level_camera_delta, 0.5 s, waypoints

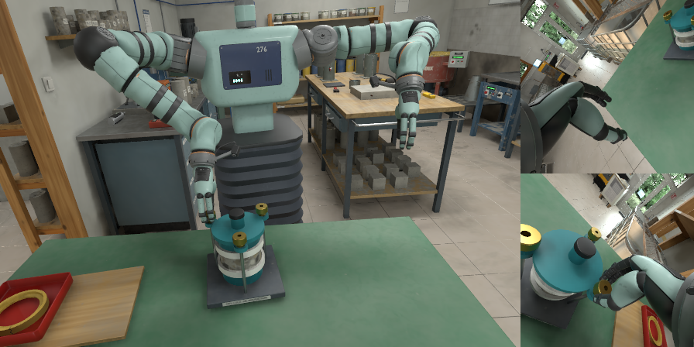R -147 400 651, 0 100 0, -5 0 -100, 22, tips 12 21 104, 20 55 105, 6 56 106. L 329 272 736, 0 100 0, 18 0 98, 56, tips 13 -5 105, 21 -73 106, 6 -73 105. Base. Camera 574, -3 42 91, 100 7 0

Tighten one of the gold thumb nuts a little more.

R500500500500500500504t500497500i500503500m500503500 L500500500500500500501t500500500i500500500m500500500 B500500500
